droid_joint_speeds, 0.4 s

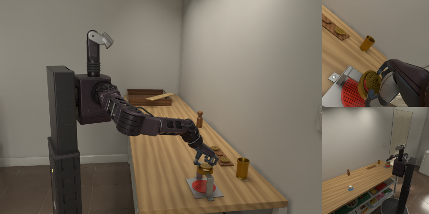R joints 105 100 -120 111 51 -51 55, 391 -479 102, 0 0 -100, 88 -47 0, 28, tips 14 12 91, 13 68 92, 5 38 54, -8 36 47, -18 34 43. Torso joints 677. Base. Camera -301 -1295 627, 48 84 -25, 87 -48 4

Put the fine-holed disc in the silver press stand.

[-0.01, 0.00, -0.01, -0.01, -0.01, 0.02, 0.01, 0.83, -0.001, -0.002, 0.002, 0.000, 0.000, 0.000, 0.000, 0.000, -0.002, 0.000, 0.000, 0.000, -0.001, 0.003, -0.004, 0.000, 0.000, 0.000, 0.000]
